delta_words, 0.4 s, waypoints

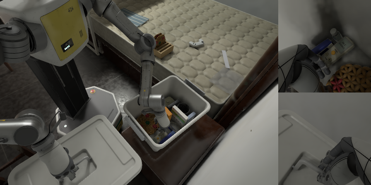R -238 644 146, 0 100 0, 63 0 -78, 3, tips 17 40 134, 25 58 136, 6 59 135, -11 47 60. L 130 944 462, -11 95 30, -58 -31 75, 23, tips 15 -31 134, 26 -70 136, 7 -70 135, -11 -43 71. Base. Camera 993, 1 79 61, 100 -1 0

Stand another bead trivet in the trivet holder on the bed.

R up 1 close 3t494519493i498489496m500493497r500500500 L left 8 down 14 away 7 tipaway 0 close 1t500499501i500501499m500500500r500500499 B500500500
